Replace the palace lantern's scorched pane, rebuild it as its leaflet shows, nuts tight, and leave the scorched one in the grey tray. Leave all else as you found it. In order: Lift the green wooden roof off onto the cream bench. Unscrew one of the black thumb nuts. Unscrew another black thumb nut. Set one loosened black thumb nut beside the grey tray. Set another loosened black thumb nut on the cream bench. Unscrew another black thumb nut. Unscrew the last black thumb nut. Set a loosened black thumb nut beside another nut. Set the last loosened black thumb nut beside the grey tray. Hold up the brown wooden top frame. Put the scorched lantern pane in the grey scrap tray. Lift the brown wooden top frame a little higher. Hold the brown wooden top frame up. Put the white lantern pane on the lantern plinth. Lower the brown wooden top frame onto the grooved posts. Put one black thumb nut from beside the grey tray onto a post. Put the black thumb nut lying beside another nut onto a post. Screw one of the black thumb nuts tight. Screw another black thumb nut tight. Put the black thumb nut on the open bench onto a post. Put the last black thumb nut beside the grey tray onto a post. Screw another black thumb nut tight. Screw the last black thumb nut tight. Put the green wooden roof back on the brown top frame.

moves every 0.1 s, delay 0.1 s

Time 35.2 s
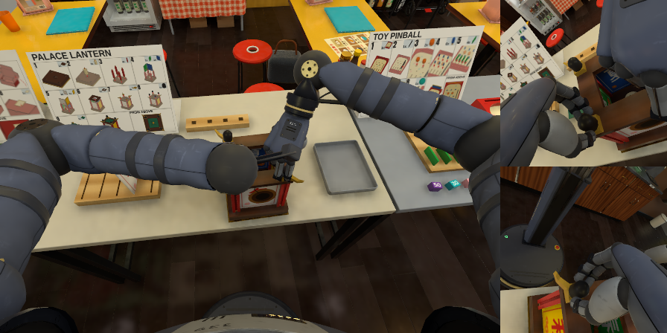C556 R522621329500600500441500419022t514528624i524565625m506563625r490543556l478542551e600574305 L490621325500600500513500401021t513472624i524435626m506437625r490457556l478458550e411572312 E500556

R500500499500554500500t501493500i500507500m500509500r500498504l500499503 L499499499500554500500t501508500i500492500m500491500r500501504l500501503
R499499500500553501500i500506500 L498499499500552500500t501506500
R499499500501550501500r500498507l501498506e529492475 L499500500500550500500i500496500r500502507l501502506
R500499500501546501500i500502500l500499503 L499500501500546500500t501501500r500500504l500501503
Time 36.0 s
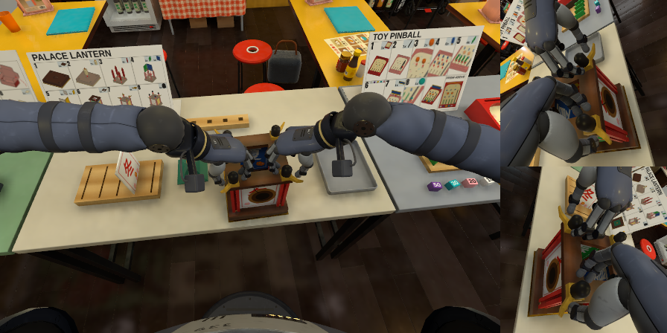C556 R522621330500600500411500545038t515521624i524573625m506573625r490541564l479539558e617579288 L490621325499600500404499471037t515479624i524427626m506427625r490458564l478460557e390556303 E500556

R500499500500535500500l500500501 L500500501500535500500r500501501l501500502e509512506
R501500500500538500500e484523503 L501500501500538500500r500501501e512528506
R500500500500545500500 L500501500500545500500r500501501
R499501500500550499500 L500500500500551500500r500500501
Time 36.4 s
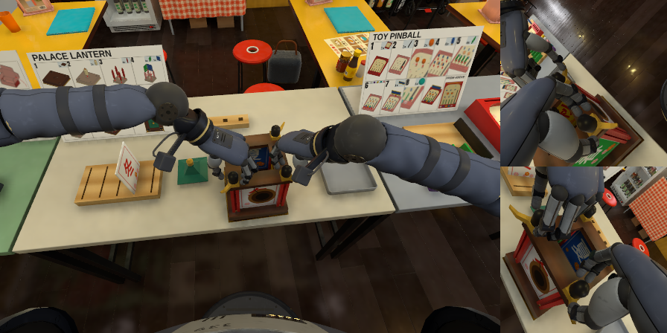C556 R522621330500600500450500587038t515520624i524573625m506573625r490541566l479539559e610591288 L490621325499600500404499527037t515479624i524427626m506427625r490460565l479460559e397563307 E500556

R499500500500553499500t500505500i499498500m500498500 L500500500499553500500t501495500i500503500m500502500
R500500500500548499500t500504500i500496500m501496500 L500500500499547500500t500495500i500505500m500504500
R500500499500527499500t500511500i500489500m501489500 L501500500500527500500t500489500i500512500m500511500
Rt500510500i500489500m500489500 Lt500490500i500511500m501511500
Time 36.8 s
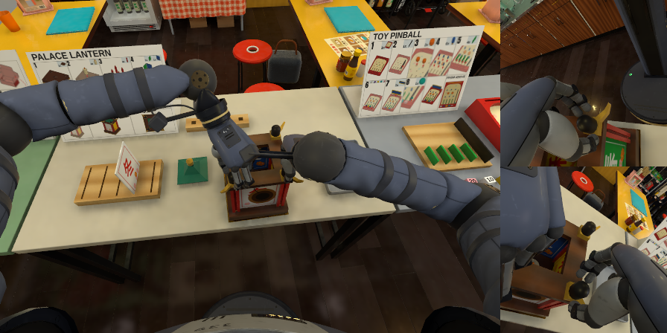C556 R522621330499600500519500598031t515524624i524570625m506570625r490541566l479539559e593600294 L490621325501600499445501584030t515475624i524431626m506430625r490460566l479460559e410566313 E500556

Rt500503500i500499500m500499500 Lt500497499i500502499m500501499
R500500499500499499500t501509498i499497499m499498499r500500498l500501498 L500500499500499501500t501492497i499502498m500501498r500500498l500500498
R500500500500498499500t501515495i499494498m500495497r500500497l501500497 L500500500t502485495i499505498m500503498r500500497
R500500501500492500500t501515495i499492497m500493497e509493499 L500499500500492500500t502484495i499506498m500505498l501500497
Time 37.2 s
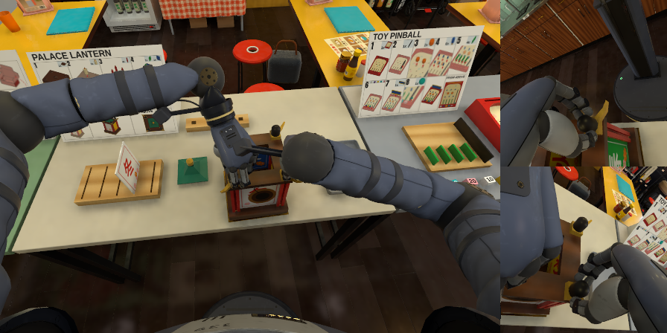C556 R522621329500600500521500598021t515529624i524565625m506565625r490541565l479539559e593600295 L490621325500600500447500585020t515471624i523437625m506435624r490460565l479460559e410566314 E500556

R500500500499472500500t501515495i499491497m500492497r500500497l501501497 L500499499501472500500i499507498m500506498r500500497e477496489
R500499499500454500500r500500497l501500498 L500499499501455500500i499508498r500500497l501500498
R500499499500449500500m500494498l500500498 L500499499500450500500t502486496l500500498e463492479
R500499499500451501500r500500497l500500498 L500499499500451499500r500500497l500500498
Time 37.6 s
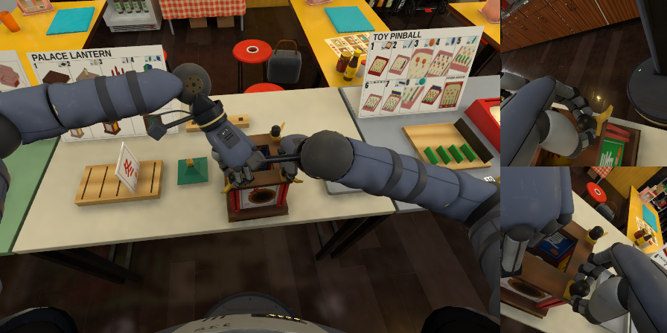C556 R522622330501600500482500598018t515531624i524564625m506563624r490541561l479540555e604594291 L490622325499600500419499558017t515469623i523437625m506436624r490460562l479460556e402565309 E500556

R500499500500456501500l500500498 L500499500500456499500i499507498l500500498
R500499500500460501500e519474496 L500499500500461500500
R500499500500461501500r500501498l500501498e516466503 L500499500500463500500r500499498l500499498
R500499500500462501500e509466508 L500499500500463500500e493506493
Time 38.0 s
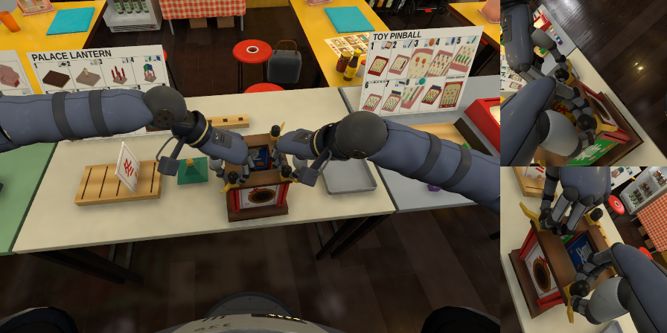C556 R522621329501600500420501559018t515531624i524564625m507563624r490541559l479539553e617579288 L490621325499600500401499487017t514469624i524438625m506436624r490460559l479460553e390560302 E500556

R500499500499463501500 L501499499500463500500
R500500500499462501500r499501499l500501499 L500500500500461500500r499499499l500499499
R500500500500457501500 L500500500500456500500
R500500500500452500500 L500499500501451500500
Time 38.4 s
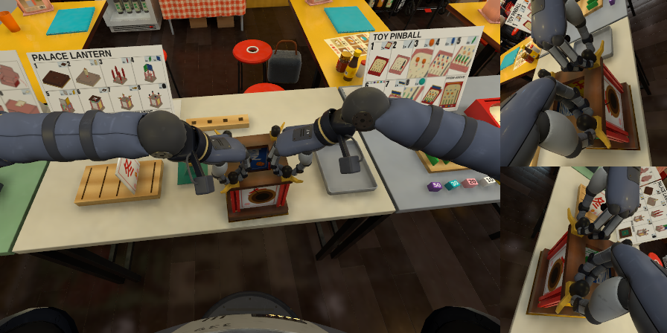C556 R522621329501600500401501513018t515531624i524564625m507563624r490542557l479541551e616575291 L490622325500600499419499441017t514469623i524438625m506436624r490459557l479459552e390565301 E500556

R500500500500449500500r500501499l500501500 L500499501501448500500r500499499e536521520
R500500500500447500500 L500500501500447501500
R500500500500446500500e461495530 L500500500499446501500e554519523
R500499499499450500500e463489527 L501499500500449501500e553502524
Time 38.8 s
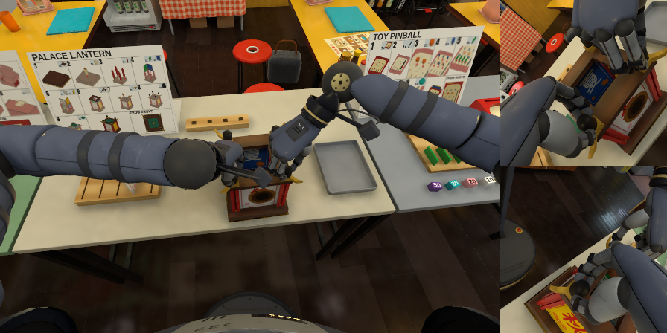C556 R522621330500600500426500432018t515531624i524564625m507563624r490543556l478542551e599575305 L490621325501600500493500400017t514469624i524438625m506436624r490458556l478458551e410577311 E500556

R500499499499469500500 L500499500500468502500
R500499499500489500500 L500499500500489502500
Lt504485496r500499499
R501500499
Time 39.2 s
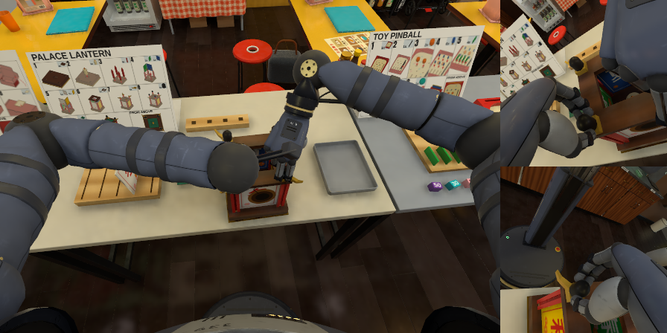C556 R522621329499600500457499410018t515531624i524563625m507563625r490543556l478542551e593573309 L490621325501600500531500405017t514469624i524438625m506436624r490458556l478458551e418576314 E500556

hold
hold
R500500499500499500500t501508498i499496499m500497499 L500499499500499500500t502493498i499504499m500503499e502494502
R500500499500502500500t501500500i500499500m500499500 L500499499500501500500t499500500i500501500m500501500e500486504
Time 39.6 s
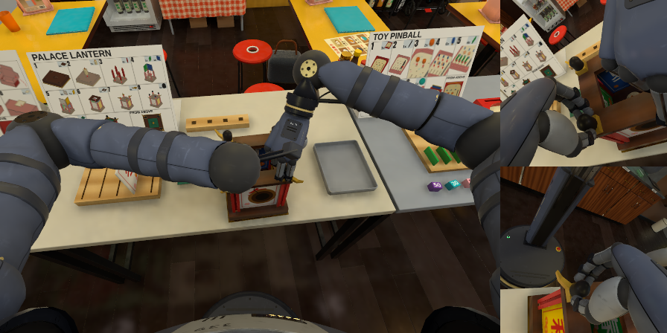C556 R522621330500600500457500410018t515531624i524563625m507563625r490543556l478542551e593573309 L490621325500600500532500405017t515469624i524438625m506436624r490457556l478458551e419575315 E500556

R500500499500522499500t500499500i500502500m500502500 L500500500500521500500t500502500i500499500m500499500e480475500
R501500499501544499500t500498500i500503500m500503500 L500500500499543500500t500503500i500497500m500497500
R501500500501553500500t500497500i500504500m500504500e541500472 L499500499500553501500t500503500i500496500m500495500
R500499500500554501500t500493500i500507500m500507500r500499502l500499501 L499499498500555500500t499507500i500492500m500492500r500501502l500501502e450486474
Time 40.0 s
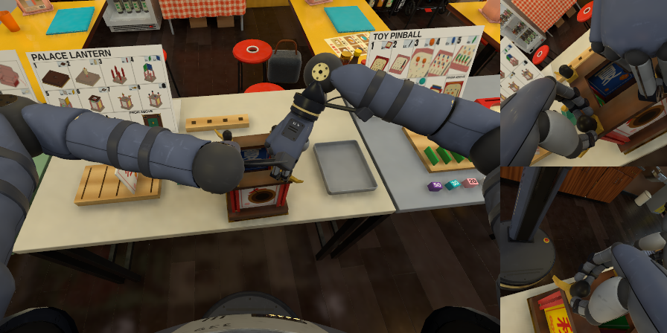C556 R522621329501600500423501436023t515528624i524566625m507566625r490543556l478542551e605573302 L490621325500600499490499401023t515472624i524436625m506434624r490457556l478458551e405565311 E500556

R499499500500552501500t500493500m500506500r500498504l501497503 L499499499500552499500t500507500i500493500m500495501r500504503l500501504
R499499500501549501500r500499503l500499504 L498500500500549499500t500505500i500494500m500496501r500501505l500501503e468480480
R499499500501544501500i500502500r500499506l500499503 L499500500500544499500r500501503l501501505
R500499500500537501500l501499505e511504486 L500499500500538499500r500499505
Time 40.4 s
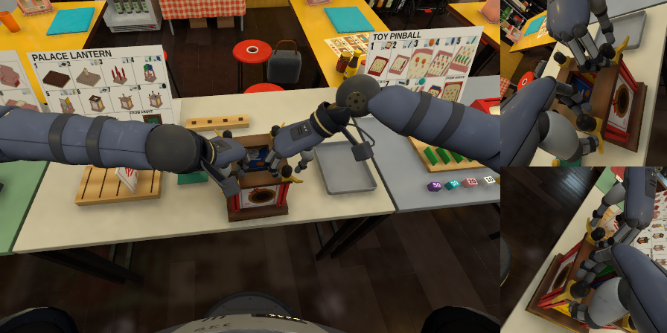C556 R522621330501600500400501499035t515522624i524572625m507572625r490541559l478540553e615572294 L490622325499600500429499430036t515479624i524428625m506428625r490460559l478460554e393560304 E500556

R500500500500534501500i500501501r500499505e505517487 L500500501500534499500r500501505l501501504
R500500500500533500500r500500502l501499504e501526488 L500500501500533499500
R500500500500532500500r500500502e495530491 L500500501500532500500r500500502
R500500500501532500500e491527495 L500500501500531500500r500500501e506513505
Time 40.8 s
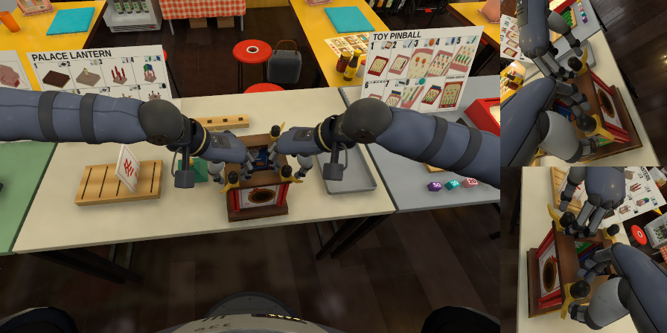C556 R522621330500600499417500556037t515521624i524573626m507573625r490540565l479539559e616581287 L490621325499600500401499483037t515479624i524427625m506427625r490460565l479461559e392551304 E500556

R500500500501534500500 L501500501500533500500r500500501e508528505
R499500500500540499500 L500500500499540500500e515535508
R499500500500546499500t500501501i500497500m500498501 L499500500499547500500t500498500i500502500m500502500
R499500500500550500500t500502500m500499500 L500501500500551500500t501497500
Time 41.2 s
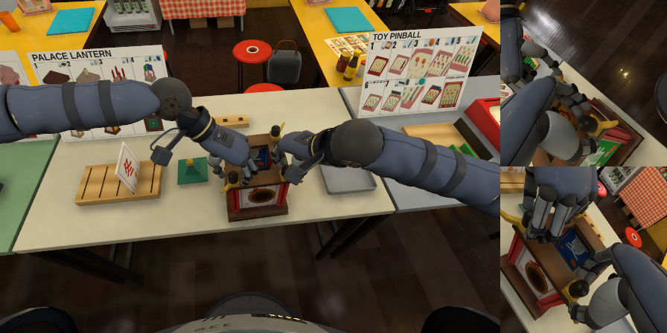C556 R522621330500600500461500592037t515521624i524573626m507573625r490540566l479539559e608591290 L490621325500600500408500539037t515479624i524427625m506427625r490460566l479461559e399564308 E500556

R500500500500552500500t500501500m500499500 L501500500500552500500t500499500
R500500499500536499500t500509500i500490500m500491500 L501500500500536500500t500492500i500509500m500509500
Rt500511500i500494499m500488500 L500499500t500489500i500512500m500511500
Ri500493499 Lm500507500
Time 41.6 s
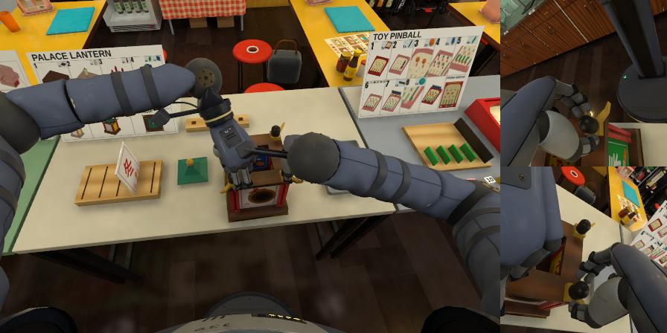C556 R522621329498600501519500598031t515524624i524569626m507570625r490540566l479539559e594599295 L490621325501600500446501584031t515476624i524430625m506431625r490460566l479461559e410566313 E500556

Rt500499500 Lt500498499i499500499m500500499
Rt501503499i499496500m499499499 Lt501494498i499500499m500501498r500499498l500500498
R500501500499497500500t501509497i499494499m499498498r500500497l500501498 L500500500500498501500t502489496i499502498m500503497r500500497
R500501500499480500500t501514496i499494499m499496498l501500497 L499500500500480500500l501500497e484496493
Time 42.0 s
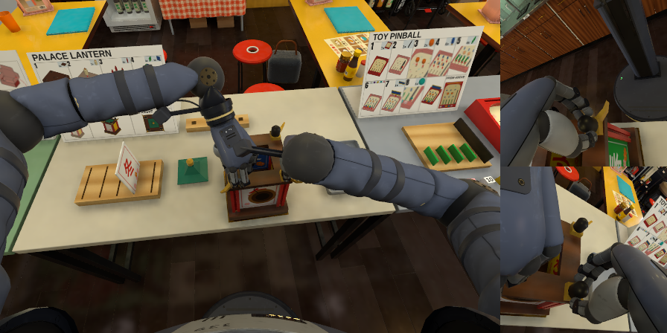C556 R522621329500600500520500598020t515528625i524563626m506562625r490540566l479539559e594599295 L490621325500600500447500585020t515471624i524436625m506436624r490459565l479461558e410566314 E500556

R500500499500459500500i499494498m500496498r500500497 L499500499500459500500t501489497i499505499m500506499r500500497
R500500498500449500500t501513497i499493498m500495499r500500497l501500497e547472481 L499499498500449500500r500500497l501499498
R500500498500447500500i499492498m500495498r500500497 L501499499501447500500i499506499r500500497l500500498e464486479
R501500500500453501500t500512497l500500498 L501499500501453499500r500500497l500500498e474481484
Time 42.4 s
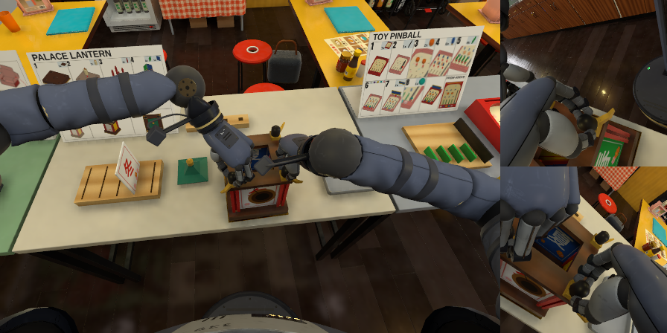C556 R522621330501600499460501592017t515530624i524563626m506562625r490540562l479539556e611588289 L490621325499600500408499539018t514470624i523437625m507437625r490460561l479460555e396562306 E500556

R501500500500461502500r500500497l500500498 L500499500500461499500t503489497i499504499m499505498l500500498
R501500499500466501500e514475499 L500499500500466499500r500499497l500499498
R500500499500466501500r500501497l500501498e510467507 L500499499500467500500e494489495
R500500500500466501500e504472509 L500499499500466500500
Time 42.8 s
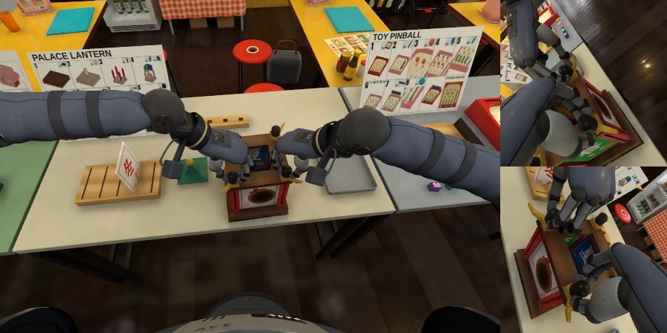C556 R522621329501600500416500554017t515531624i525563626m506562625r490540559l479539553e617576288 L490621325500600500402500480018t515470624i523437625m506437625r491459558l479460553e390556303 E500556

R501500500500466501500 L501500499500466500500r499499499l500499499
R501500500500463500500r499501499l500501499 L501500499500463500500
R500500500499458500500 L500499500500457500500
R500500500499454500500 L500499500500453500500r500499499l500499499
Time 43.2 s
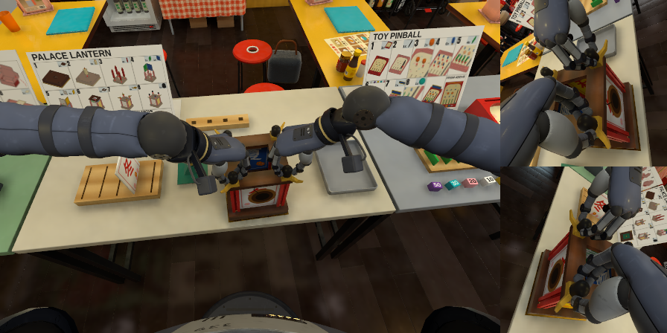C556 R522621330500600500400500501017t515531624i525562626m506562625r490541557l479540552e614573294 L490621325500600500427500432018t514470624i523437625m506437625r490458557l478459552e393562304 E500556

R501500500500450500500i498492497r500501499l500501499 L501500500500450500500e536519521
R501500499501447500500 L501500500500447500500
R500500499500446500500 L500500500500445501500e553521523
R500500500500451500500t501508498i499495499m500496499e463491527 L500499500500450501500t501493498i500504499m500503499e552508520
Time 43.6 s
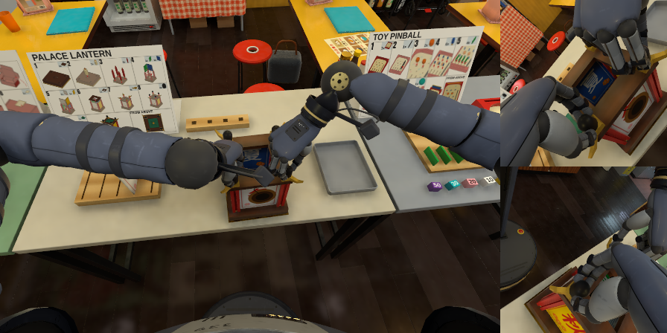C556 R522621329500600500428500431017t514530624i524562625m506562625r490542556l478542551e599575306 L490621325502600500496500400018t515470624i523437625m506437625r490458556l478458551e411572313 E500556

R501500500500470500500t500503500i500499500m500499500 L501499500500470502500t500498500i500501500m500501500e534496514
R501500500500494499500t500499500i500501500m500501500 L500499499500494502500t500501500i500499500m500499500e510485507
R500500499500523499500t500498500i500502500m500503500 L500500499499522501500t501502500i500497500m500497500e482474499
R500501499501545500500t500497500i500503500m500504500 L500500499499545501500t501503500i500496500m500496500e458480487
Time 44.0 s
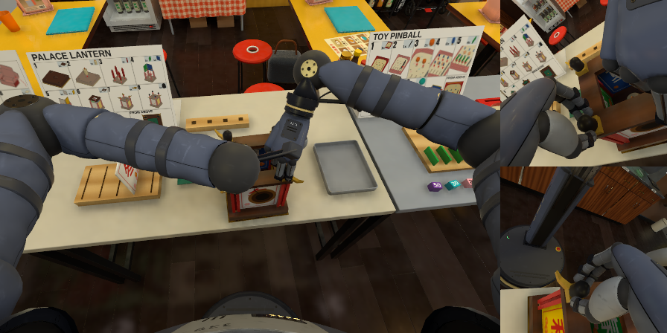C556 R522621329500600500456500410019t515529625i524563626m506563625r490542556l478542551e594572309 L490621325501600501530500405020t514471624i523437625m506437625r490458556l478458551e418569316 E500556

R501500499501554500500t500496500i500506500m500505500r500499501l500499501 L499499499500554501500t500504500i500494500m500495500r500500501l500500501
R500499500500555500500t501492500i500509500m500508500r500499502l501498503 L498500499500554500500t500506500i500493500m500493500r500502503l500500503
R499499500500552501500t501494500r500498506l501498505e532493473 L499500499500552500500r500502506l501502505e460481478
R499500500501549501500i500504500r500499505 L499500499500549500500i500497500r500501504l501504504
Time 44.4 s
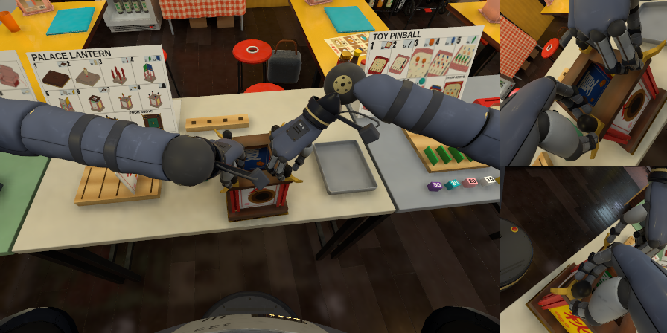C556 R522621330501600500404501474033t515523625i524571626m506570625r490541558l478540553e612572296 L490621325499600500449499414032t515477624i523429625m506430625r490459558l478458553e396558307 E500556

R500499500501542501500t500499500 L499499500500542499500r500500503l501503504
R500499499500535502500r500500502l500500502e512505485 L500499501499535499500i500499500r500500502e493478496
R499499499500532501500r500500502e506515488 L500500501499532499500r500500502
R500500500500531500500r500500502l500500502e500523490 L500500501500531499500r500500502l500500502
